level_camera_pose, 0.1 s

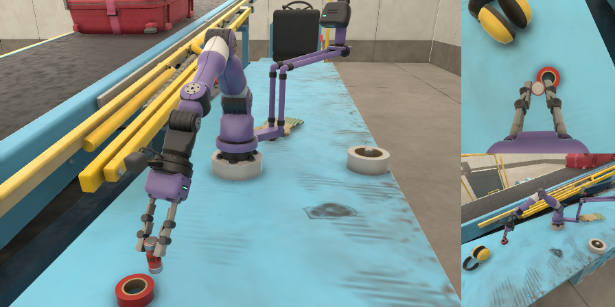R -128 345 489, -23 82 -53, -90 1 43, 21. Camera 1186, 0 36 93, 100 1 0
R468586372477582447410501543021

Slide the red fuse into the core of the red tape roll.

R460589370474579445410500543012
